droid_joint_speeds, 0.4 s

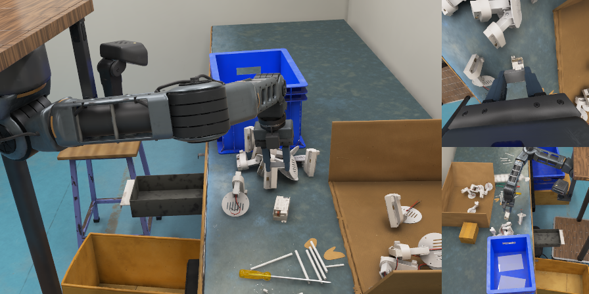R joints 17 102 -104 99 -85 70 -7, 821 271 210, 10 6 -99, 99 -4 10, 39. Torso joints 239. Camera 867 -854 881, -15 87 -48, 99 14 -5

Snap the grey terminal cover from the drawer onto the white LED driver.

[0.02, -0.19, -0.17, -0.32, 0.12, 0.10, 0.02, 0.69, 0.000]
